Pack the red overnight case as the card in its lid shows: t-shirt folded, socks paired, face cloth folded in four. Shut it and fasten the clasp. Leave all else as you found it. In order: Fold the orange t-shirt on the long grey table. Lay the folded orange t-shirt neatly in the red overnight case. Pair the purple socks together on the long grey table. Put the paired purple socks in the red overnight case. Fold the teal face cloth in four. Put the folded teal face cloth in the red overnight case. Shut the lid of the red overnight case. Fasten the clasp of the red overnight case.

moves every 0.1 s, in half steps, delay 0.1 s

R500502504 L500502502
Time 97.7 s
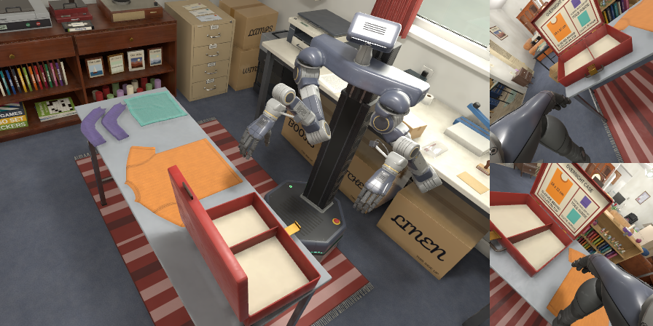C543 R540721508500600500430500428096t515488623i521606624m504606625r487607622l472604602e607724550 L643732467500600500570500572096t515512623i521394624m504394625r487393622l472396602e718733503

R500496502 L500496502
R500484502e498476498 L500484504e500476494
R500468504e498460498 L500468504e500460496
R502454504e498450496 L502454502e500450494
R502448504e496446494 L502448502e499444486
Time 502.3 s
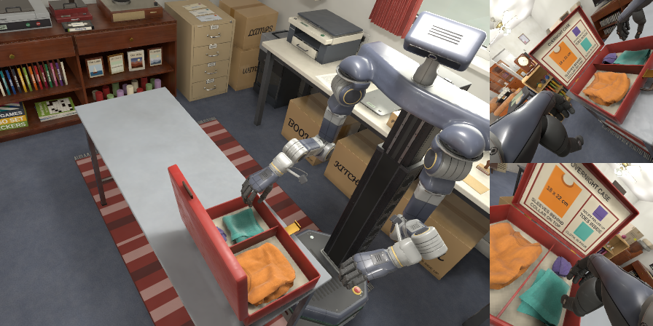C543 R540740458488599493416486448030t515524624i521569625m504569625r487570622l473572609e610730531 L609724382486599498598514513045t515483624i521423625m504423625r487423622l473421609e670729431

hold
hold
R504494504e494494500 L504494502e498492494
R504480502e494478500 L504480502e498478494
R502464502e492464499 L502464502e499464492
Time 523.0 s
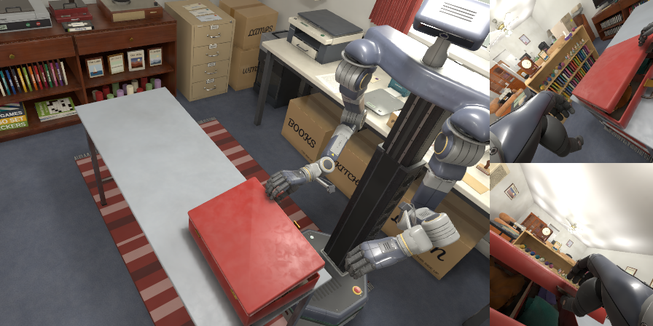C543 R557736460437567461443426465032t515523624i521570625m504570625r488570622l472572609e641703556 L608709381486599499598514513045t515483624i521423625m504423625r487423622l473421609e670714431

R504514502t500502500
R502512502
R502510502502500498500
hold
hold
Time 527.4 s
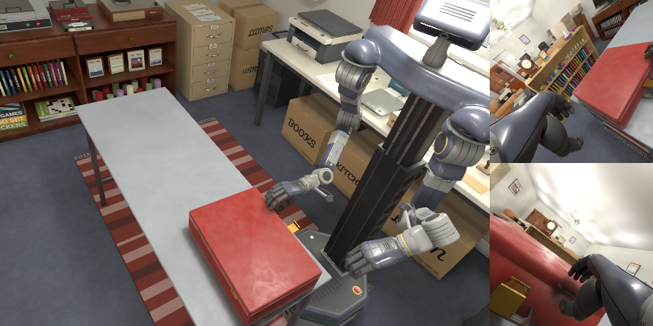C543 R562752463439570463440429463050t515515624i521579625m504579625r488580621l472582609e638703558 L608709381486599499598514513045t515483624i521423625m504423625r487423622l473421609e670714431

R525500516t500499500m500501500
R521502514
R515502511
R510502507
hold
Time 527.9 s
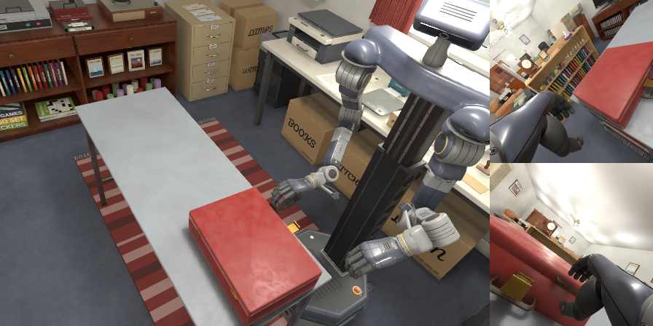C543 R568752467439570463440429463051t515514624i521580625m504580625r488581622l472582609e639701561 L608709381486599499598514513045t515483624i521423625m504423625r487423622l473421609e670714431

hold
hold
B497502500
B488506501
B475513502
R510500503500500500500 B463519503
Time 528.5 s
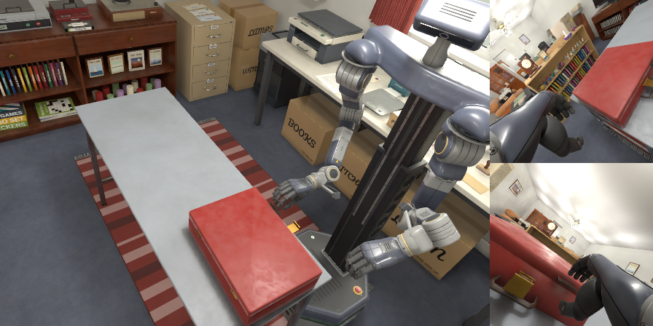C543 R570752467440571463440429463051t515514624i521580625m504580625r488581622l472582609e645701562 L611710381487599499598513513045t515483624i521423625m504423625r487423622l473421609e676714432

B454524503
B449526503
B448526503
B452525503
B458521503
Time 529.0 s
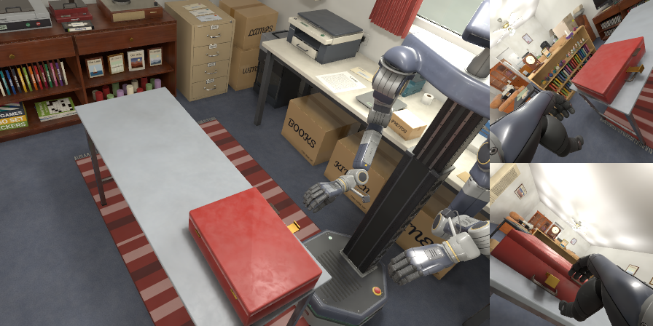C543 R603752467440571462441429462051t515514624i521580625m504580625r488581622l472582609e674700566 L645710381485599499598515514045t515483624i521423625m504423625r487423622l473421609e707714435

B466517502
B477512502
R498504496 B490506501
hold
hold
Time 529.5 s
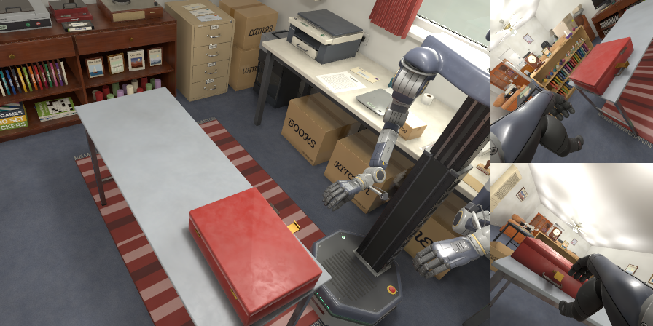C543 R618751470440570462441429462051t515514624i521580625m504580625r488581622l472582609e686700568 L661709385485599498598515515045t515483624i521423625m504423625r487423622l473421609e719714437

hold
hold
hold
hold
hold
